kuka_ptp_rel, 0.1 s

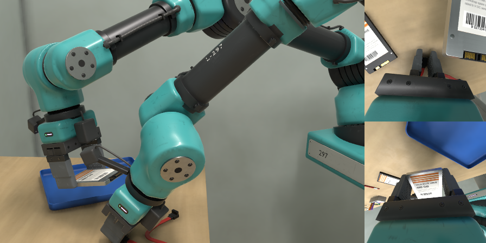R joints -14 70 44 -7 77 -112, 794 -59 85, -16 19 -97, -76 -64 0, 69. L joints -12 58 84 5 16 -46, 758 42 20, 35 -42 -84, -76 -65 0, 16. Camera 905 660 407, -37 -88 -30, -92 39 1

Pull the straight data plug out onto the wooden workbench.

R: GRIP(59.3)
L: GRIP(0.0)
